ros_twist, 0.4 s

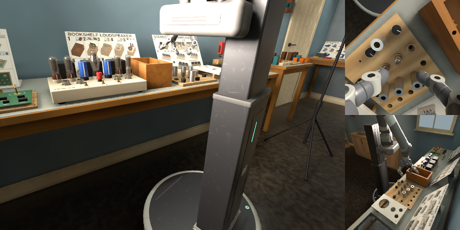R 375 -273 1004, 2 1 -100, 84 54 2, 45, tips 0 -35 176, 30 125 157, 0 33 178, -30 124 157. Base. Camera -289 625 1086, 57 -71 -41, -77 -64 4

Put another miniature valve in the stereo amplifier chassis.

twist: {linear: {x: 0.009, y: -0.050, z: -0.163}, angular: {x: -0.01, y: 0.01, z: -0.14}}
gripper: {position: 0.045}
thumb: {thumb_x: 0.000, thumb_y: 0.000, thumb_z: 0.000}
index: {index_x: 0.000, index_y: 0.000, index_z: 0.000}
middle: {middle_x: 0.000, middle_y: 0.000, middle_z: 0.000}
ring: {ring_x: 0.000, ring_y: 0.000, ring_z: 0.000}
cmd_vel: {linear: {x: 0.000, y: 0.000}, angular: {z: 0.000}}
